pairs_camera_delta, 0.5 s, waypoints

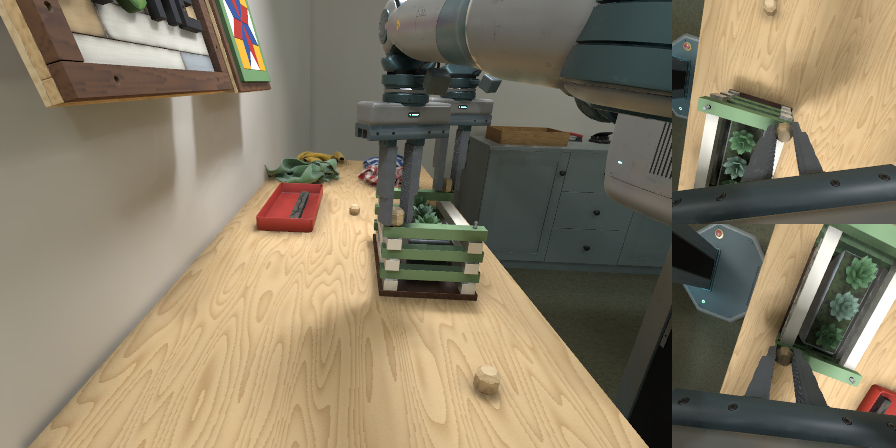R 226 -83 776, -3 94 35, -98 4 -19, 25. L 92 -14 585, -3 94 35, -92 12 -37, 25. Base. Camera 1127, 3 -94 -35

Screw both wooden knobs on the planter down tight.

R: position x=+0 y=+0 z=+0 rotation rx=+1.4 ry=-41.8 rz=-15.7 grip=+11 | L: position x=+0 y=+0 z=+0 rotation rx=+1.1 ry=-41.8 rz=-15.8 grip=+11 | base forward=+0 left=+0 turn_left=+0.0
